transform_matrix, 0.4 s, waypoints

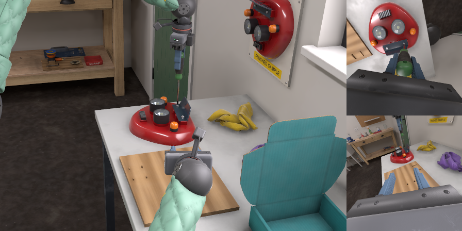R 669 209 963, -16 95 -27, 99 16 -1, 50. L 596 717 1001, -2 1 -100, 17 98 1, 32. Camera 741 -808 1608, -9 88 -47, 99 12 4
right matrix: -0.036 0.987 -0.159 0.669 0.263 0.163 0.951 0.209 0.964 -0.007 -0.265 0.963; gripper: 0.050
left matrix: -0.985 0.173 -0.021 0.596 0.173 0.985 0.013 0.717 0.022 0.009 -1.000 1.001; gripper: 0.032

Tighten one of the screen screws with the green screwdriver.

right matrix: -0.037 0.987 -0.159 0.668 0.264 0.163 0.951 0.209 0.964 -0.007 -0.266 0.963
left matrix: -0.981 0.191 -0.020 0.595 0.191 0.982 0.013 0.717 0.023 0.009 -1.000 0.994; gripper: 0.000
